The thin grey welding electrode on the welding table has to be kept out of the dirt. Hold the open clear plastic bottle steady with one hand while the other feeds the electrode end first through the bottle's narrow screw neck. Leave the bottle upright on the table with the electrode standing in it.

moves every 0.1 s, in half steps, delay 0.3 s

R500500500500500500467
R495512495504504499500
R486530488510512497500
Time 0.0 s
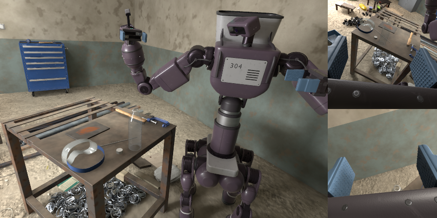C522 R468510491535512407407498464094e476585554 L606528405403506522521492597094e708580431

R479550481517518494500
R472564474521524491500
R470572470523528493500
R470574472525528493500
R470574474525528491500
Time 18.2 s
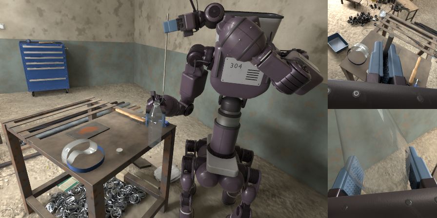C522 R503599446506521402400500494063e546620557 L500497449404526512513500599004e613531419

hold
hold
R500500500 L502508502
L503516506
L503524506
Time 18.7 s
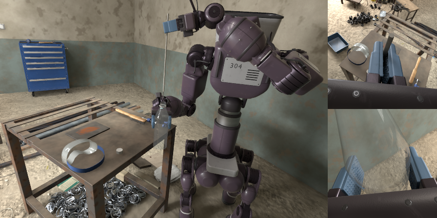C522 R505599445506521402400500494063e548620557 L500497449404526512513500599004e613531418

L500534502
L500548500
L500562500
L500576500
L500584500
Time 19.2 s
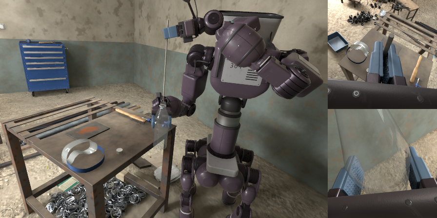C522 R505599445506521402400500494063e548620557 L500507450404526512513500599004e615537418

L500588502
L500588502
L502588500
L502588500
L500588500
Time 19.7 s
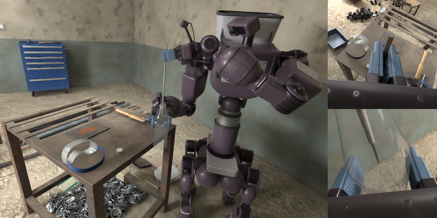C522 R505599445506521402400500494063e548620557 L500530450404526512512500599004e619553420

L500586502e518548512
L500576500
L502564498
L500546500
L500528502
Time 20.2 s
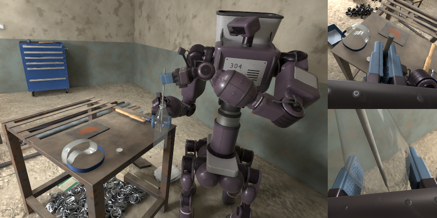C522 R505599445506521402400500494063e548620557 L500552450404526512512500599004e623568423

L500512500
hold
hold
hold
L500502500500500500540
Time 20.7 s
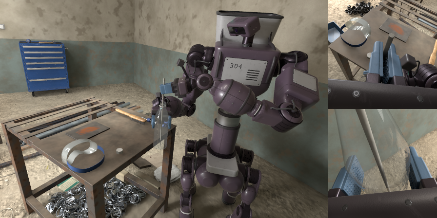C522 R505599445506521402400500494063e548620557 L500557450404526512512500599004e625572425

L500504500500500500540
L500504500500500500540
L500502500500500500537
hold
L504500499
L520494497
L542488494
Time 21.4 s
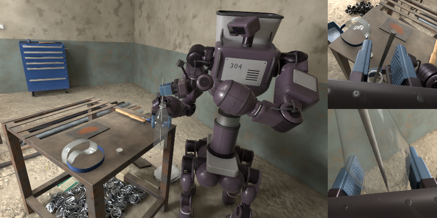C522 R505599445506521402400500494063e548620557 L500558450404526512512500599044e625572425

L564480493
R496500503 L578476491e565500473
R481500509 L583474489
R460498518 L583476489
R435498529 L570480493
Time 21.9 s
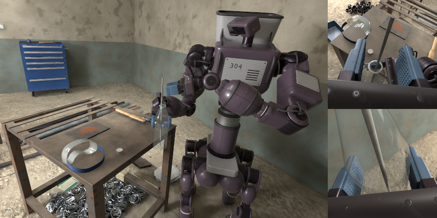C522 R505599445506521402400500494063e548620557 L511555449404526512512500599047e636573421

R420500535 L554484493
R413502540e444486522 L530490496
R414508538e452486517
R424530533e467490513
R439550528e485494506
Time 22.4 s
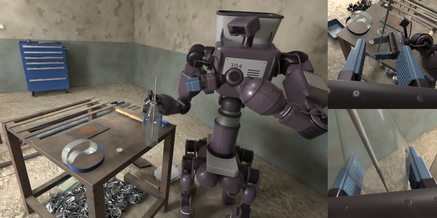C522 R489598452506521402400500494063e535617562 L529550446404526512512500599047e650573417

R462554519
R483546508
R494534503
R498520500
R500510500
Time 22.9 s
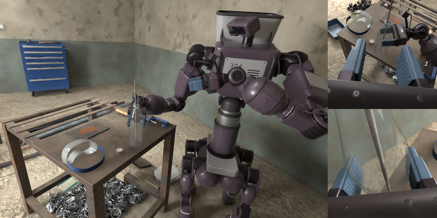C522 R473609459506520402400500493063e531616564 L530549446404526512512500599047e650573417

R500504500
hold
hold
R500502500502500500531
L500500500
hold
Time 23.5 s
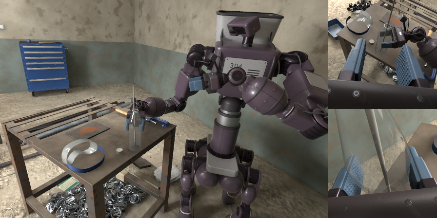C522 R473612459506520402400500494063e532616563 L530549446404526512512500599047e650573417

hold
hold
hold
R499498510
R498494527
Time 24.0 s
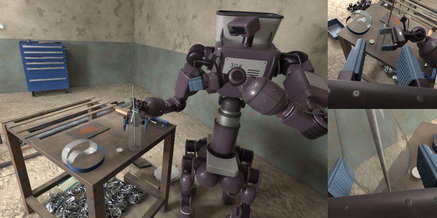C522 R473613459506521402400500494094e532616564 L530549446404526512512500599047e650573417

R497490549
R496484571
R495482581
R495482583e527480547
R494482577
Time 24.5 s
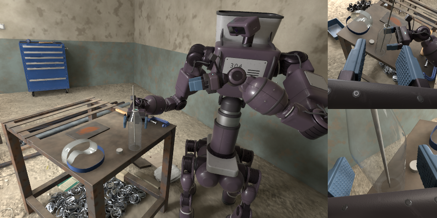C522 R472610469506521402400500494094e534613571 L530549446404526512512500599047e650573417

R497486565
R498492543
R498496518
hold
hold
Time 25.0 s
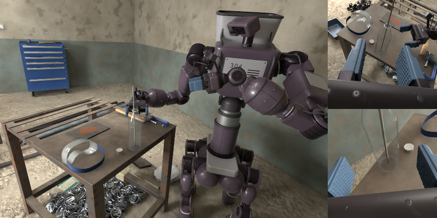C522 R471606488506521402400499494094e539608581 L530549446404526512512500599047e650573417

hold
hold
hold
hold
hold
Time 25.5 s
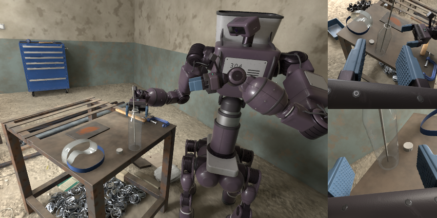C522 R471606489506521402400500493094e539608582 L530549446404526512512500599047e650573417

hold
hold
hold
hold
hold
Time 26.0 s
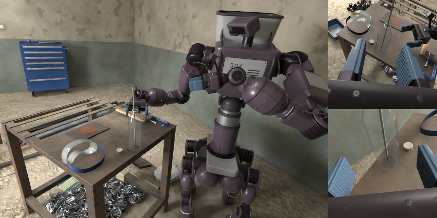C522 R471606488506521402400500493094e539608582 L530549446404526512512500599047e650573417

done
